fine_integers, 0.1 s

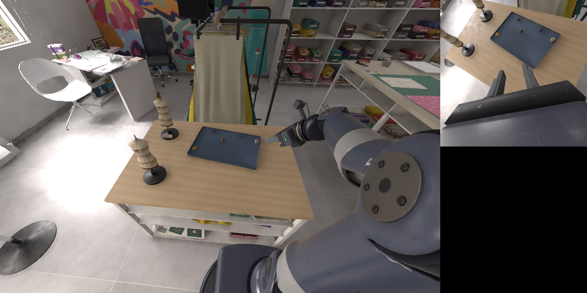R 486 1 1126, 50 47 -73, 67 -74 -1, 38. Base. Head 6 45. Camera 21 160 1535, 70 7 -71, 10 -100 0
48623,80,112643,-25071,-9643,-9902,3837,0,0,0,983,7936

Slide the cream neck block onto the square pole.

48649,114,112630,-25078,-9648,-9903,3837,222,-927,52,980,7936
